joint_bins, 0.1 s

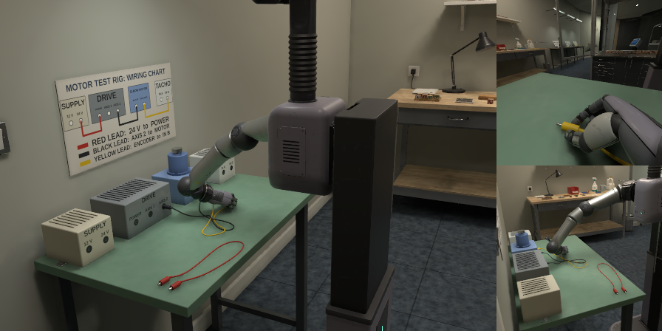R joints 76 16 35 38 102 96 36, 467 -350 11, 6 -76 -64, -100 -8 0, 3, tips 13 27 104, 13 48 105, 5 37 56, -9 34 50. Torso joints 845. Base. Camera -356 1034 660, 45 -84 -30, -88 -47 -3

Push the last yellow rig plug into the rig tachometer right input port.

128 128 128 128 128 128 128 0 128 128 128 128 127 128 128 128 128 128 128 128 128 128 128 128
